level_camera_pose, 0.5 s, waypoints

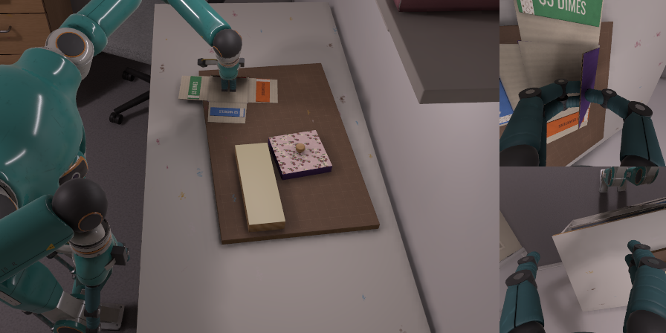R -204 841 464, 0 100 0, 10 0 100, 126, tips 0 -75 146, 12 74 147, -12 74 147. L -19 1051 1276, 2 87 49, 1 -49 87, 0, tips 0 11 128, 12 -5 130, -12 -5 130. Base. Camera 1106, 3 75 66, 100 -4 0
R449710366500600500510500600126t500500500i500500500m500500500 L495763569502587549501451587000t500500500i500500500m500500500 B500500500

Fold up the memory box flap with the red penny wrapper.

L495770566501595531501469595000t500495498i500507495m500506497
